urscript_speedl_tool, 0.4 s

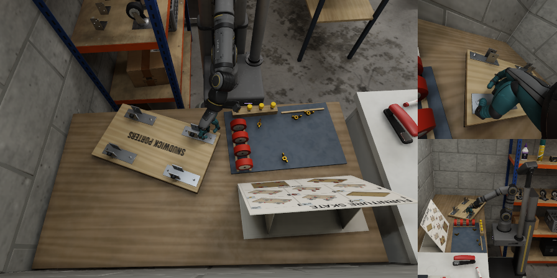R -38 825 421, 15 96 -22, -82 0 -57, 16, tips 14 19 91, 14 60 92, 5 36 61. Base. Camera 890, -5 90 44, 100 5 0

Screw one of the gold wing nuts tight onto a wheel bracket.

speedl(in_tool([0.003, -0.002, -0.007, 0.00, 0.00, 0.00]), a=5)
rq_move(205)
set_thumb([0.000, 0.000, 0.000])
set_index([0.000, 0.000, 0.000])
set_middle([0.000, 0.000, 0.003])
set_base([0.000, 0.000, 0.000])
